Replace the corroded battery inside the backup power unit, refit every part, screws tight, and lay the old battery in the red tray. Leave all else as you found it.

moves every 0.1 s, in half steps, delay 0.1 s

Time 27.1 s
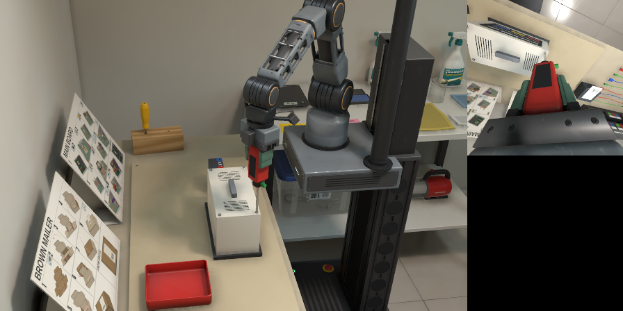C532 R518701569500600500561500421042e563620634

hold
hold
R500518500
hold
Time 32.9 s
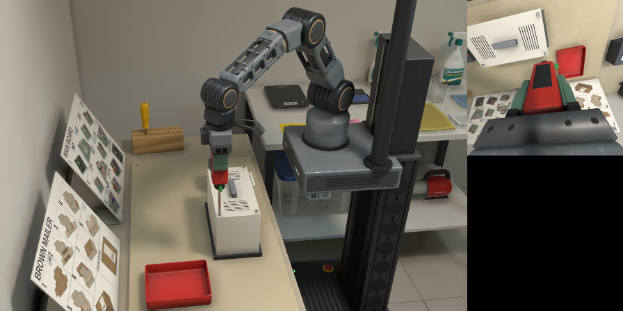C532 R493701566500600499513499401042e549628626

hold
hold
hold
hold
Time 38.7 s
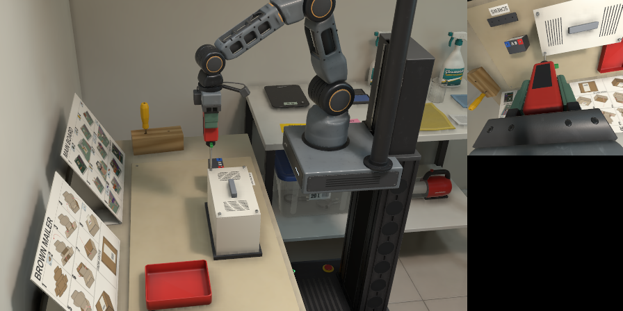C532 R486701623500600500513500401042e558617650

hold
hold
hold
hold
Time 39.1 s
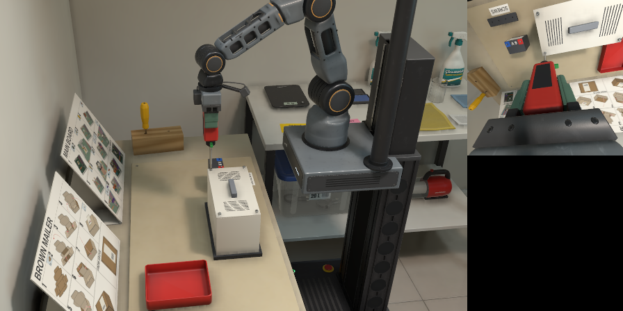C532 R486701623500600500513500401042e558617651

R497518500
hold
hold
hold
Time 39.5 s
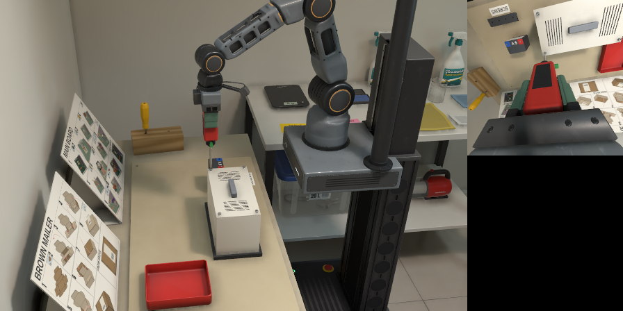C532 R485701623500600500513500401042e558617650

hold
hold
R500518500
hold
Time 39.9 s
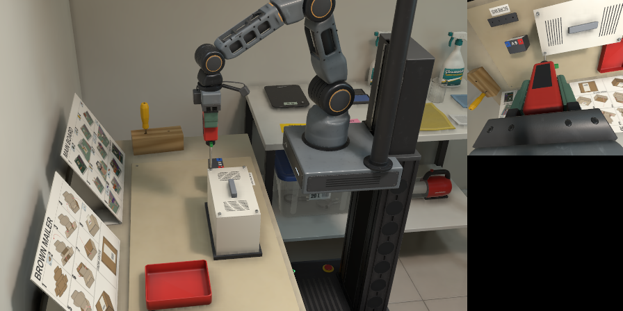C532 R486701623500600500513500401042e558617650

hold
hold
hold
hold
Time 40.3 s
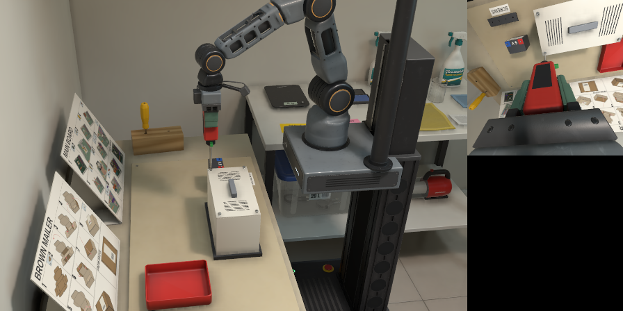C532 R486700623500600500513500401042e558617651

hold
R497520500
hold
hold
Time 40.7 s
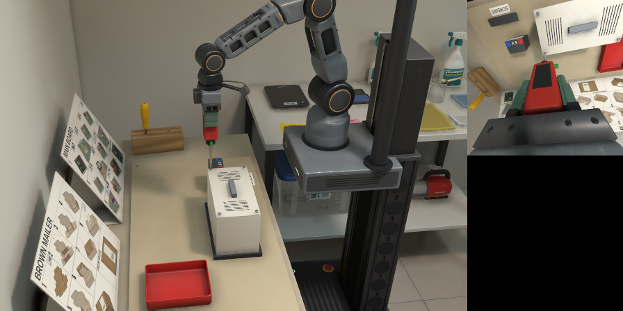C532 R486700623500600500513500401042e558617651

R500520500
hold
hold
hold
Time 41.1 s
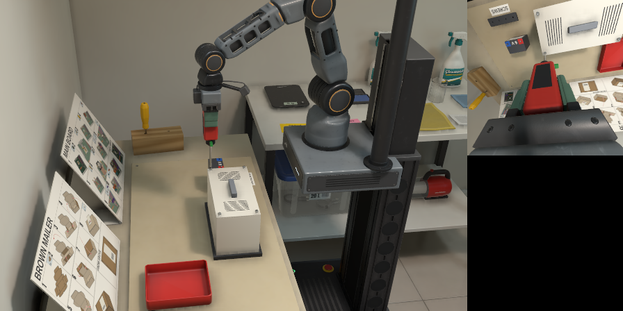C532 R486700623500600500513500401042e558617651

hold
hold
R500508500
R499496501
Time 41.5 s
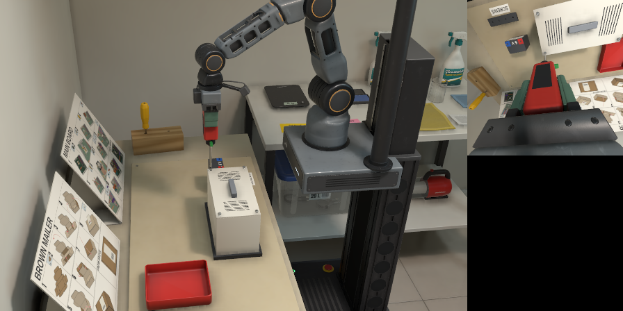C532 R486700623500600500513500401042e558617651

R496484510
R491476522
R482486545
R474504565500498500500
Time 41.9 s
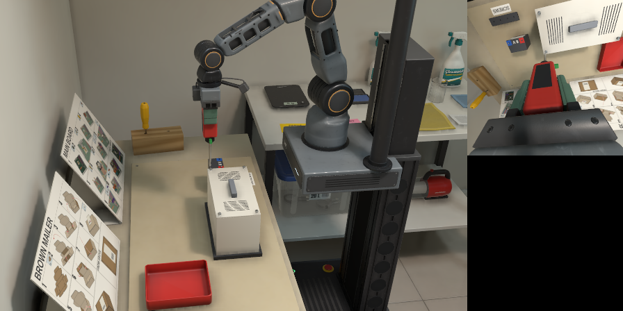C532 R485698625500600500514500401042e559617651

R465516582
R462520593501498501500
R460522597501498501500
R460522600
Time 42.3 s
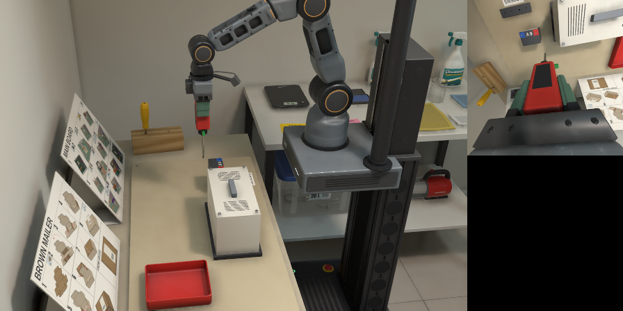C532 R478700640500600500515500401042e555618654

R460522600500498500500
R460522600501496501500
R459522598
R459522598501498501500
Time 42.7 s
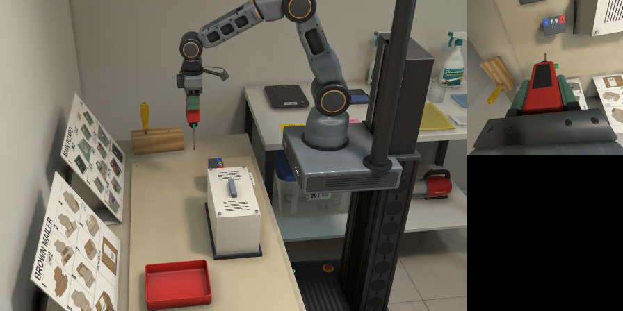C532 R470705661500600500517500401042e547621660

R459522601500498500500
R460522600
R460522597501498501500
R460522597
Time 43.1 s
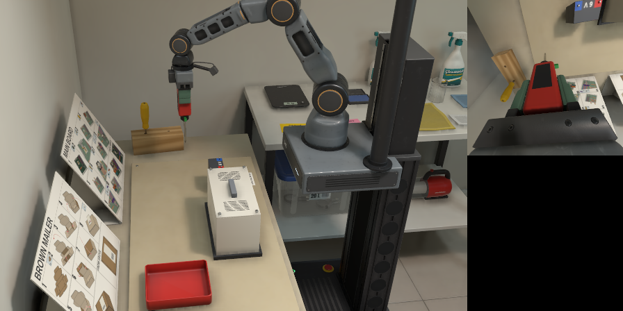C532 R461710682500600499518499402042e538626667

R459522598501496501500
R459522598
R459522596
R459522593500498500500
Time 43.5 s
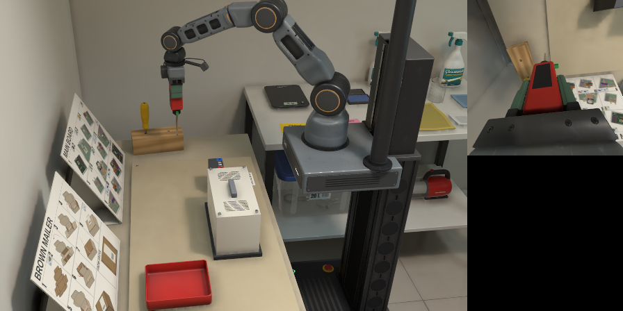C532 R452716705500600500520500402042e526639679

R461520583
R464518572501498501500
R474510551
R485506531
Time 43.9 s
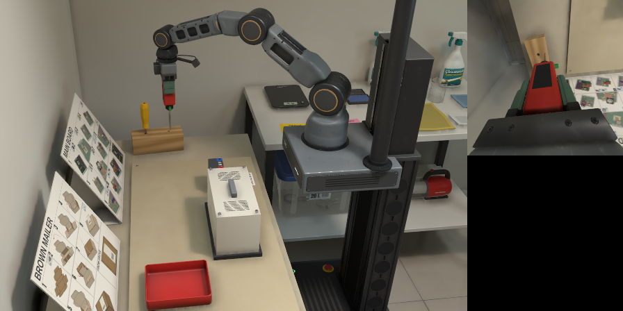C532 R444721722500600500521500402042e519652687

R493502513
hold
hold
hold
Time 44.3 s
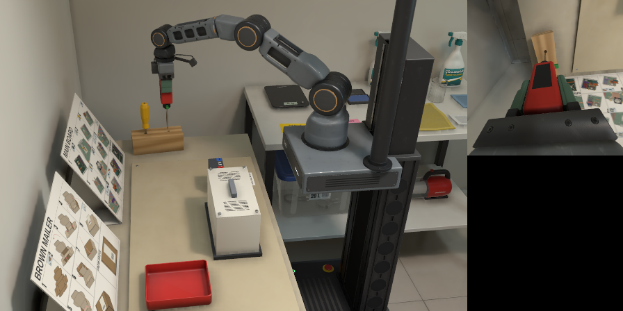C532 R443721725499600500521500402042e518654688

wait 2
R501498499
R501502499
R501512499
R501526499
R500540500
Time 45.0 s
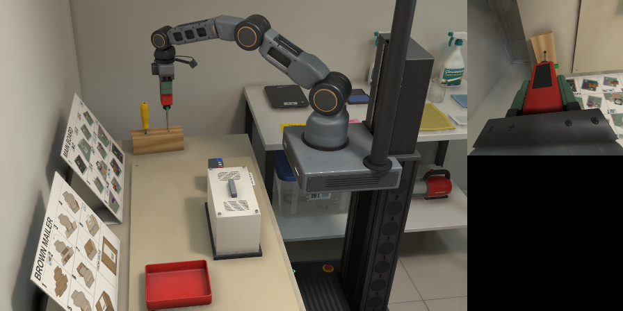C532 R443724724499600500521500402042e518654688

R500550500
R500558500
R500556500
R500542500
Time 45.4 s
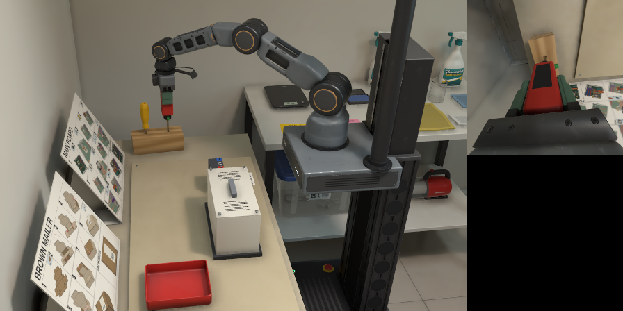C532 R443734724500600500522500402042e516657689

R499528499
R499512499
hold
R500498500
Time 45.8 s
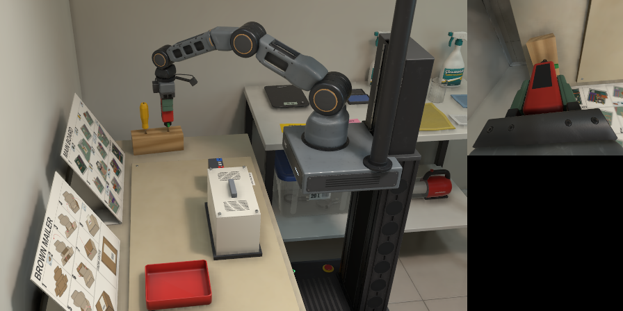C532 R443740724500600500521500402042e515660689

hold
hold
R500500500500500500526
hold
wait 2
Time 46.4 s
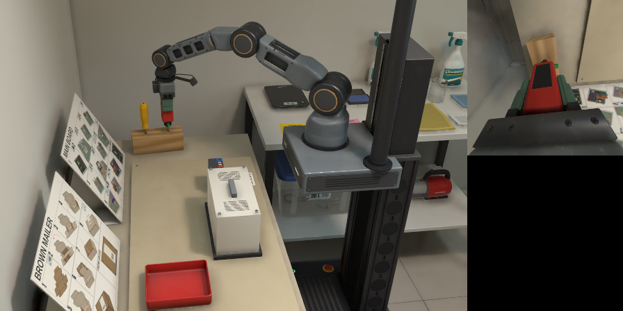C532 R443740724500600500522500402049e515660689

hold
hold
R500498500
R500488500
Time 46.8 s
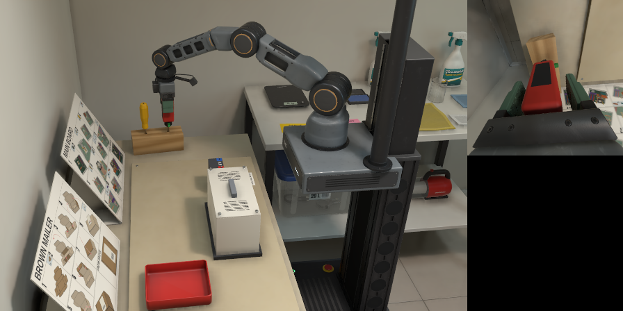C532 R443740724500600500522500402068e515660689

R500472500
R500446500
R501424499500498500500
R503414494500496500500
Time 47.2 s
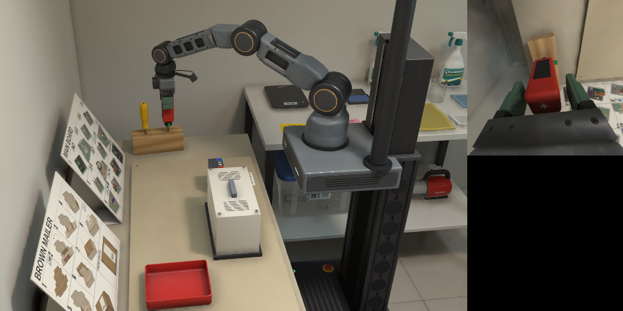C532 R443734724500600500522500402068e516658689

R507424485500494500460
R513452465500486500460
R522480442500478500460
R532502421500468500500
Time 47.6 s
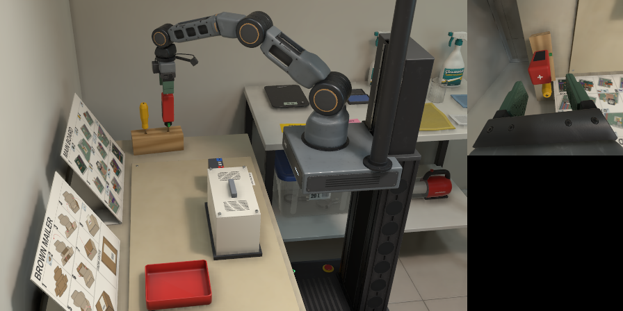C532 R445719721499600500527500404068e520649686

R538510410500462500460
R541514404500462497466
R540514403500462497500
R538514404500460500500
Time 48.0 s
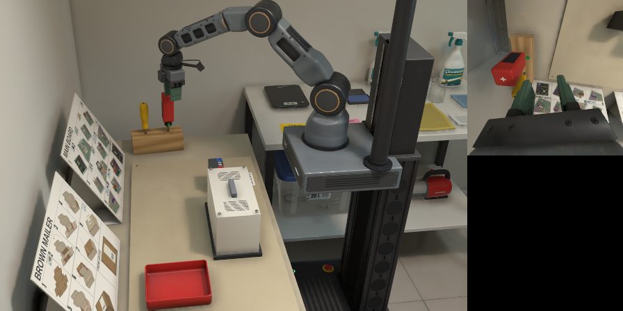C532 R453721700500600500553500415032e528636675

R541514404500460500500
R541514404499462499500
R540514403499460499500
R538514404500460500500
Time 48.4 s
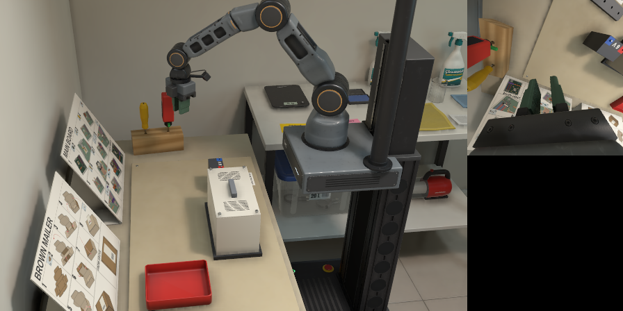C532 R461724680500600500575500434021e533629666

R540514403500460500500
R540514403499462499500
R540514403499462499500
R540514403500460500500
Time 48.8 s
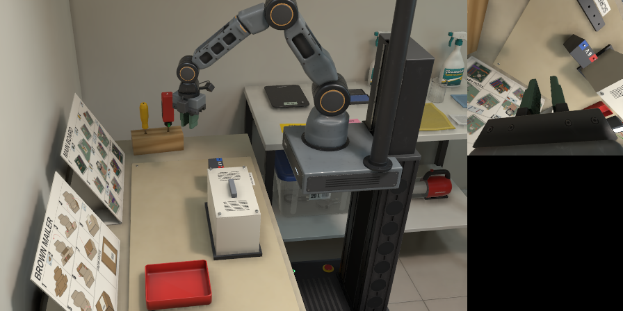C532 R470727660500600500591500458021e538626658

R541514404500460500500
R541514404499460499500
R540514403499460499500
R537514406499462501500
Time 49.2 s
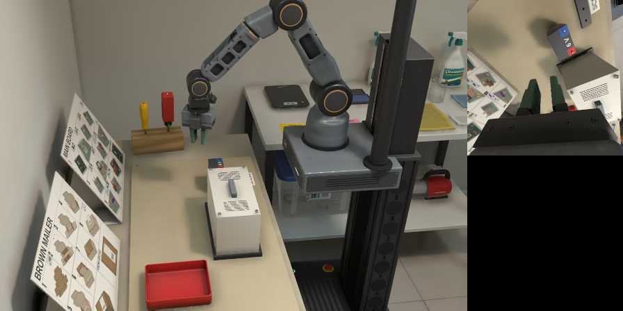C532 R477730642500600501598500483021e541624652

R538514410499464501500
R531520426499470499500
R523526447499478499500
R510530470
